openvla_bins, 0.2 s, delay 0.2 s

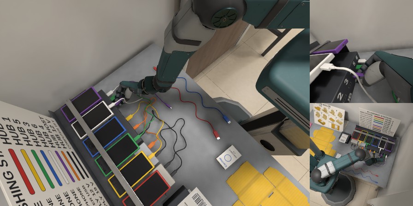R -164 -9 728, -57 72 39, -58 -69 42, 4, tips 10 32 125, 16 58 127, 6 44 65. Base. Camera 719, -5 -31 -95

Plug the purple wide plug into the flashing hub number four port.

128 128 128 128 128 128 30 128 128 128 128 129 127 128 128 131 128 128 128
